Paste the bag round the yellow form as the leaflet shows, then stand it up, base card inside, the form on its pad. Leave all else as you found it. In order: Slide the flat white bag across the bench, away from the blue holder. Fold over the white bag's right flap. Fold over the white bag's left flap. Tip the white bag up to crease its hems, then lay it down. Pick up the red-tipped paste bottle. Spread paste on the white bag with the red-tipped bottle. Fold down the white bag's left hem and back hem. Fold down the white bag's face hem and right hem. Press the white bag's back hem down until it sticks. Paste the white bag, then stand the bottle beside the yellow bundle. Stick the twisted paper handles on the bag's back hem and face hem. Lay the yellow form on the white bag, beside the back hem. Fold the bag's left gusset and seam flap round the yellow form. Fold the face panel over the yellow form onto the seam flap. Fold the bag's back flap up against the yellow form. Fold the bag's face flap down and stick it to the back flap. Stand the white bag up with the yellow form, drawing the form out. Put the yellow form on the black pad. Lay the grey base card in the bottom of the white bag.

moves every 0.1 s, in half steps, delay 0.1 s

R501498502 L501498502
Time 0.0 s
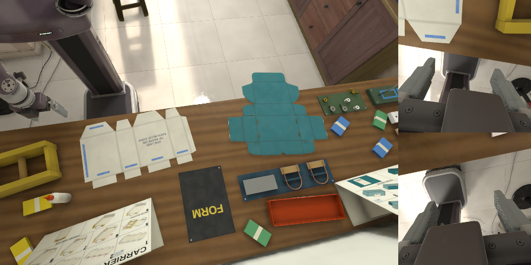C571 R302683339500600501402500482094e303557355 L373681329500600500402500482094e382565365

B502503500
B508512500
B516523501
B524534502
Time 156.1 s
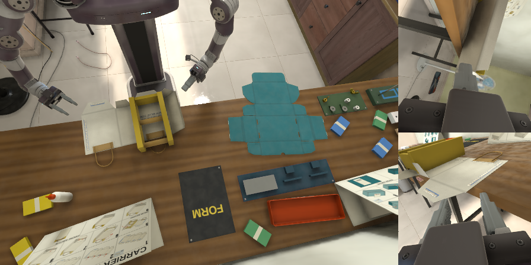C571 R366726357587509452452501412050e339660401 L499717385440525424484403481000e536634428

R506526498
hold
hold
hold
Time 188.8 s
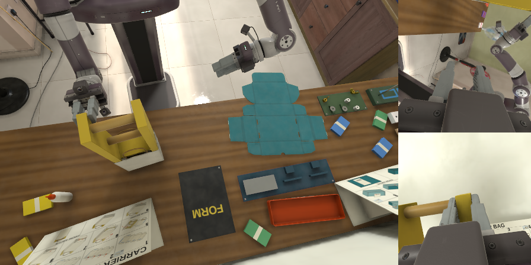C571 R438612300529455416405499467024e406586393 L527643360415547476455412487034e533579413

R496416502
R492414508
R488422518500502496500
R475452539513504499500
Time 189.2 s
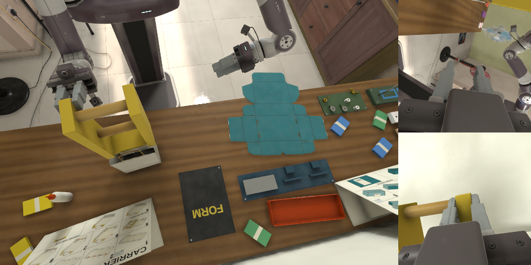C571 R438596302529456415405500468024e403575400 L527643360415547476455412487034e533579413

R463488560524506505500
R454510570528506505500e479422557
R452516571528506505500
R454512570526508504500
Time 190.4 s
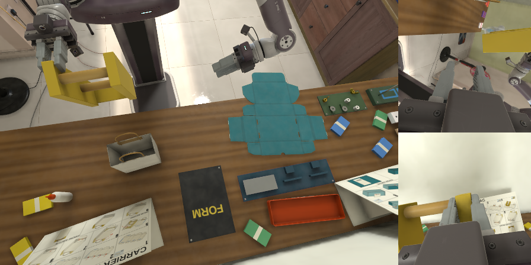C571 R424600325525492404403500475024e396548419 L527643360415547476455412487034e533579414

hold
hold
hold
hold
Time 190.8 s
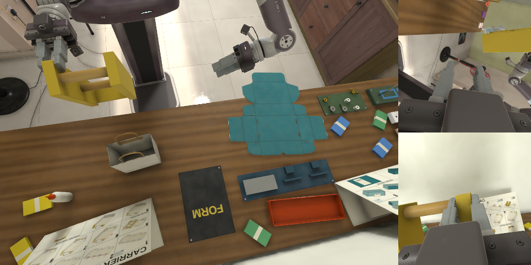C571 R424600325525492404403500475024e397548419 L527643360415547476455412487034e533579413

hold
B502505499
B506515498
B511527496
B516537493
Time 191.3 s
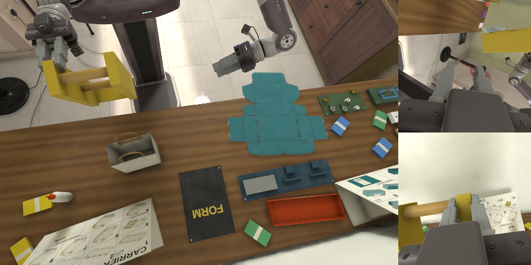C571 R426600325525492404403500475024e403548418 L529642359415548477454412488034e539579412

B519546492
R507498501 B522553491
B524557490
B524558490
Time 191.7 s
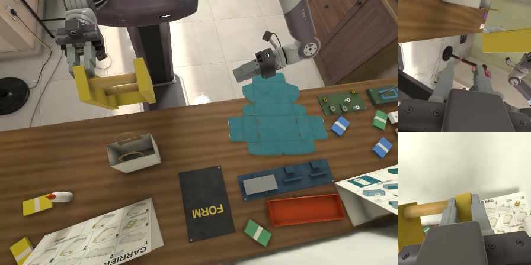C571 R446600322522492403403500477024e426548415 L551643354414547479454412489034e562579406

R499496503501500497500 B522555491
B521551491
B519544492
B515535494
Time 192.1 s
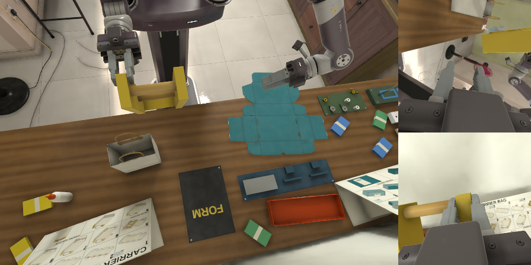C571 R469600318520492402402500480024e448548413 L574643347414547481454412490034e585579399

B510525496
B505512498
B505506500
B514509500
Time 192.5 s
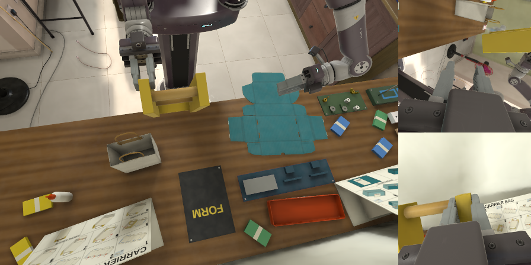C571 R477600316519492402402500481024e456548411 L583643344413547482454412490034e592578397

B526518500
B537525500
B542529501
B543530501
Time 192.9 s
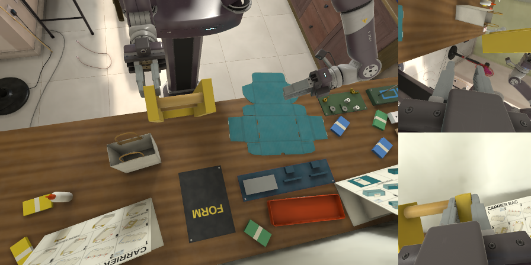C571 R486600306519492402402500481024e468548399 L592642334414547482454412491034e605580384

B538527500
B528519500
B514510500
B507503500
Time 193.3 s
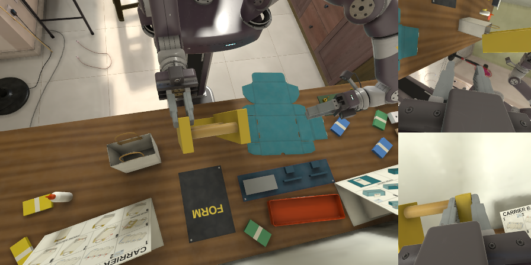C571 R501600292519493402402500481024e479547389 L607643321413547482454412490034e615578374

B512500500
B525500500
B538502499
R510506478 B548503499
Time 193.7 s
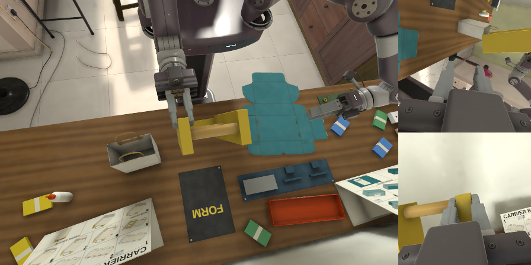C571 R501599289519492402402500481024e482548379 L606641316414547482454412491034e618579364

B554503499
B556503499
B553503499
B549502500
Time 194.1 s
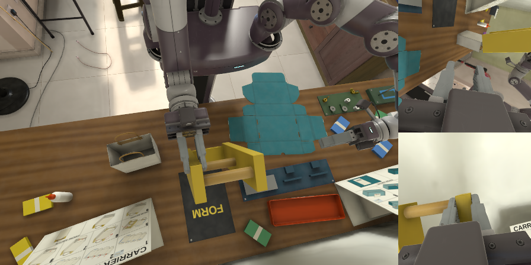C571 R508600262518493402402500482024e488548356 L613643290413547483454412490034e624579341

B541502500
B531502499
B518501499
hold
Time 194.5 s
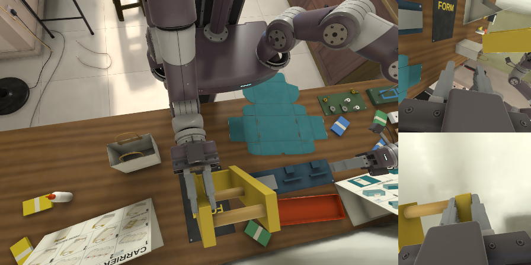C571 R511600246518493402402500482024e491547343 L617643274413547483454412490034e627579327

hold
hold
hold
hold
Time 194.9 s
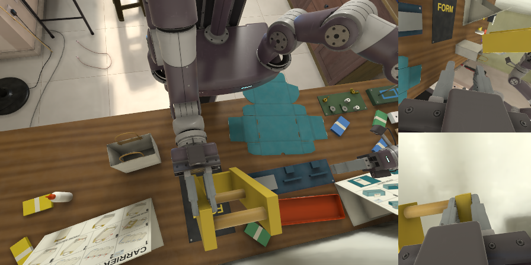C571 R511599248518492402402500482024e491548342 L617642276414547482454412491034e627579327

hold
hold
hold
R493542518501500497500e510512463 L493534505
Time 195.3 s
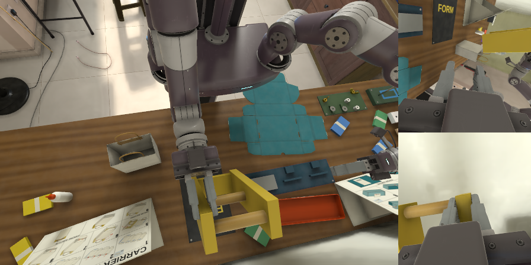C571 R511600246518493402402500482024e491548342 L617643274413547483454412491034e627579327

R490590526504500498500 L491576499
R491612525509498501500 L491594495501500497500
R492608523509498501500 L491592495
R489608531508500499500 L489590500
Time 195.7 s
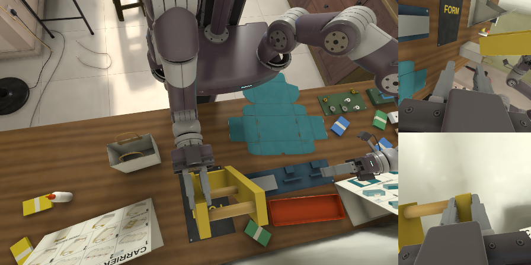C571 R510619251519495402402500481024e494558328 L616659273414548483453412490034e629591323

R488608533508500499500 L490588502499498498500
R487604532509498501500 L492586501498498496500
R488606529509498501500e513586423 L491588499
R492606521511498500500e514588426 L490590498e499542492
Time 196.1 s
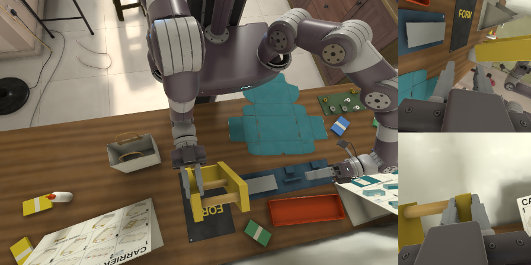C571 R508642258519499402402500481024e497577313 L614679273414548483453412491034e630606320

R496604506513500501500 L491592495501500497500
R502588480523500503500 L491590499501500497500
R508574457532498504500 L492582501e483596512
R511562445537500504500 L494550502
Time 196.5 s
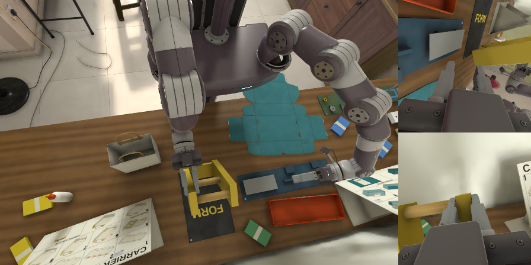C571 R508664255519512403402499481024e498589305 L612699272415549483452413490034e629624319

R511558439539500505500
R513558438542500506500
R511562439542500506500
R510564441542500506500
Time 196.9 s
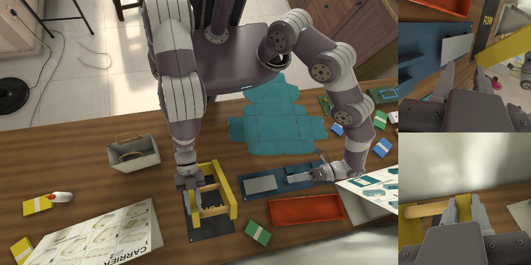C571 R511677241518541411402500480024e499584301 L612703272415550483451413490034e629627320

R509566446540500507500
R509566450537500506500
R509566455535500507500
R507558465530500504500
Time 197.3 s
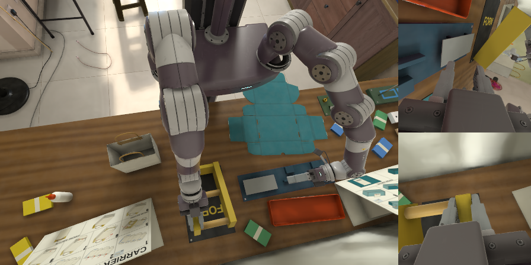C571 R513693229514570430402500480024e500589294 L612703272415550482451413490034e629626320

R505550472526500504500
R503540481521500504500
R502530488516502502500
R501524493513502501500
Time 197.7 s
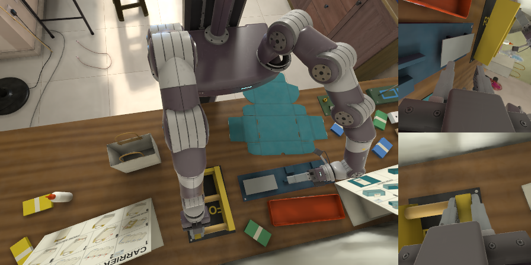C571 R514705223512583445402501480024e501597289 L612703272415550483451413490034e629626320

R502520495512500502500
R502510499
R501500502
hold
